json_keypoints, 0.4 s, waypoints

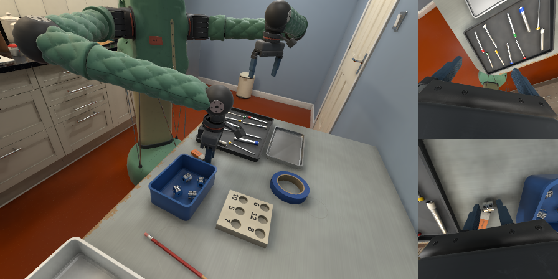R 868 -78 26, -1 0 -100, 72 -69 0, 36. L 690 244 236, 0 0 -100, 0 -100 0, 110. Camera 1315 -370 463, -70 44 -56, 47 88 10
{"right": {"points": [869.2, -77.3, 146.2, 848.2, -58.1, 26.3, 888.8, -97.0, 26.1]}, "left": {"points": [690.5, 243.4, 356.1, 690.4, 178.5, 236.0, 690.4, 308.5, 236.1]}}

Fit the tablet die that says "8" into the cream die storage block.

{"right": {"points": [869.1, -77.5, 137.0, 848.2, -58.0, 17.1, 889.2, -96.5, 16.9]}, "left": {"points": [690.6, 243.5, 356.7, 690.5, 178.7, 236.6, 690.5, 308.7, 236.8]}}
